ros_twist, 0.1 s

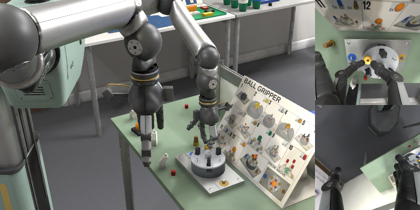R 361 -302 396, 0 0 -100, 0 100 0, 126, tips 0 -75 145, 23 74 147, 0 74 147, -23 74 147. L 523 152 97, 0 -4 -100, 43 -90 3, 12, tips 0 16 145, 23 -103 129, 0 -14 147, -23 -102 130. Base. Camera 440 -1092 897, -6 88 -46, 100 5 -4

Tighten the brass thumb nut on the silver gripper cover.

right_twist: {linear: {x: 0.000, y: 0.000, z: 0.000}, angular: {x: 0.00, y: 0.00, z: 0.00}}
right_gripper: {position: 0.126}
right_thumb: {thumb_x: 0.000, thumb_y: 0.000, thumb_z: 0.000}
right_index: {index_x: 0.000, index_y: 0.000, index_z: 0.000}
right_middle: {middle_x: 0.000, middle_y: 0.000, middle_z: 0.000}
right_ring: {ring_x: 0.000, ring_y: 0.000, ring_z: 0.000}
left_twist: {linear: {x: 0.000, y: 0.000, z: 0.000}, angular: {x: 0.02, y: 0.09, z: 2.02}}
left_gripper: {position: 0.013}
left_thumb: {thumb_x: 0.000, thumb_y: 0.000, thumb_z: 0.000}
left_index: {index_x: 0.000, index_y: 0.000, index_z: 0.000}
left_middle: {middle_x: 0.000, middle_y: 0.000, middle_z: 0.000}
left_ring: {ring_x: 0.000, ring_y: 0.000, ring_z: 0.000}
cmd_vel: {linear: {x: 0.000, y: 0.000}, angular: {z: 0.00}}
